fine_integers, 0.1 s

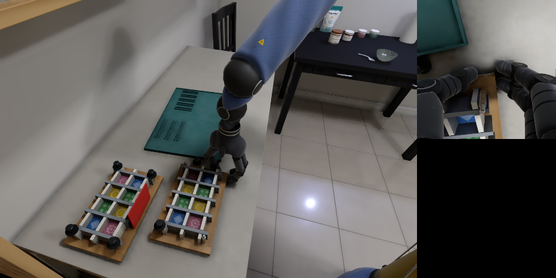R 185 -862 22, -1 1 -100, -20 98 1, 28, tips 0 -26 176, 15 24 178, -15 26 178. Base. Camera 599 -642 623, -58 -41 -70, -60 80 3
18510,-86218,2208,3117,-31193,-115,2838,0,-2583,17601,1517,2414,17806,-1517,2596,17805,0,0,0

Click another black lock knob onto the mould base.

20836,-86037,2191,3367,-31261,-97,2919,0,-2756,17627,1517,2416,17791,-1517,2286,17819,5,-1,4
